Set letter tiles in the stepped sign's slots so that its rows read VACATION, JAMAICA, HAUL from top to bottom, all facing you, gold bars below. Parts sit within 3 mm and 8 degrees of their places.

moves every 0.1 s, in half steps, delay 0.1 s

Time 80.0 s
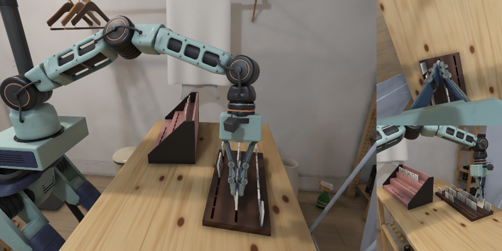C523 R530590373497597476401501516004e455505429

R478416558509454511500e468444526
R473426572511440513500
R472436580515430513500
R470446582515422513500
R470456580515418513500
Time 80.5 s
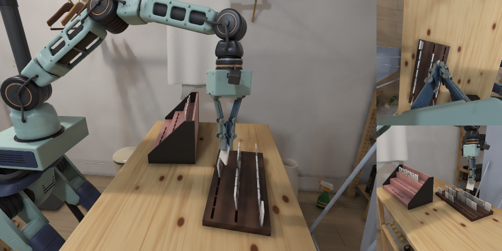C523 R523568390498599483406492467004e444487435

R472464580517416511500
R474470578517414507500
R473476576516414505500
R473478574514414503500
R473482574514414501500
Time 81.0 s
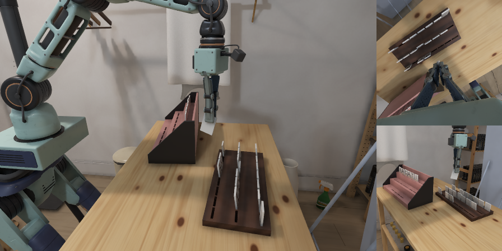C523 R515558412499600495460495409004e432474437

R473484574516414499500
R473488572516414497500
R473490574514414495500
R472494578514414493500
R472498578513416491500
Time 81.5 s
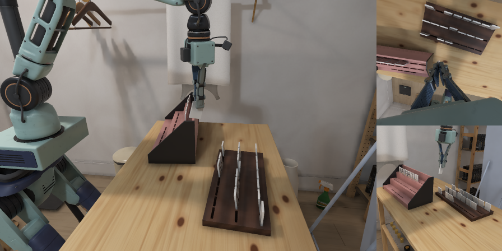C523 R507555432500600508540507409004e421467435

R470504580513416487500
R468510586513416485500
R468522588513422485500e479488510
R472538584511430485500
R478554564509448487500
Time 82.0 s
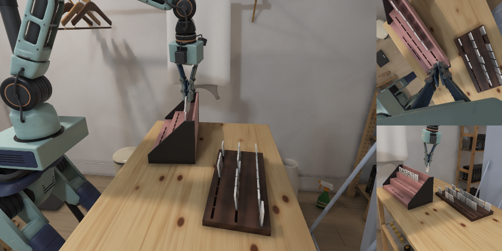C523 R499557455501598520593506465004e414462436

R487562537505470492500
R493560517504484496500
R498548506502492498500
R500532500
R500520498
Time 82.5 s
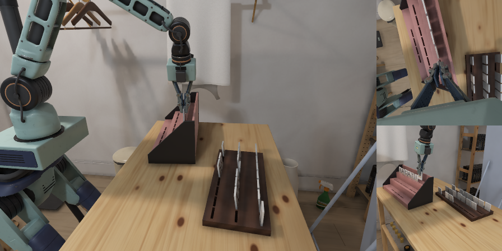C523 R495572465501597525600500494004e416464436

hold
R500502500
hold
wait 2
R502504500
R502510500502502498500
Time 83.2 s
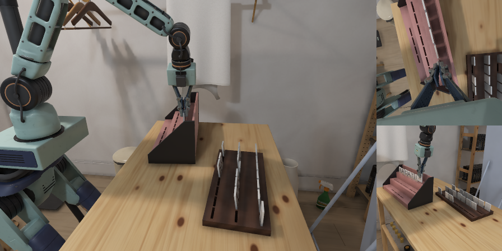C523 R495575465501597525600500494004e417464436

R500516500
R498518500
R500518500
R500518500
R500510500
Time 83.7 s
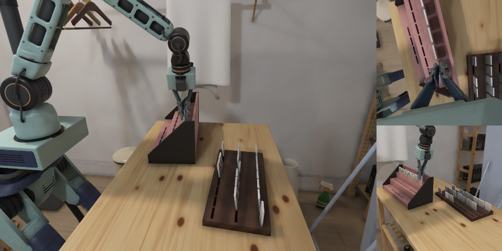C523 R495579465502597525600499493004e419465436

hold
hold
hold
R500502500500500500510
R500502500500500500509
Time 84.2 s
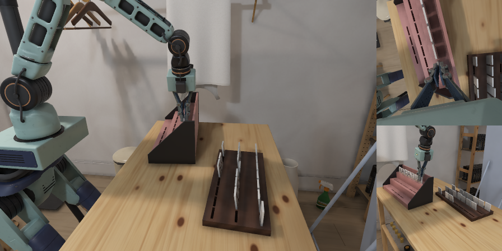C523 R495580465502597525600499493004e419465436

hold
hold
hold
R500498500
R500494500
